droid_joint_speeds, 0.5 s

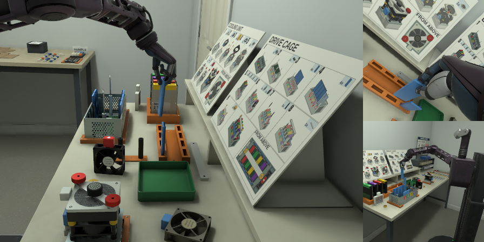R joints 115 42 -120 89 75 -64 74, 604 -224 227, -3 1 -100, 93 -36 -3, 0, tips 12 32 105, 20 44 106, 6 46 105, -8 34 51, -18 33 46. Torso joints 651. Base. Camera 244 -1042 458, 43 82 -37, 89 -44 6

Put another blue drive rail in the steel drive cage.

[0.43, -0.22, -0.06, 0.42, 0.22, -0.27, 0.48, 1.00, 0.000, 0.000, 0.000, 0.000, 0.000, 0.000, 0.000, 0.000, 0.000, -0.002, 0.002, -0.002, -0.001, 0.002, -0.002, -0.001, 0.000, 0.000, 0.000]
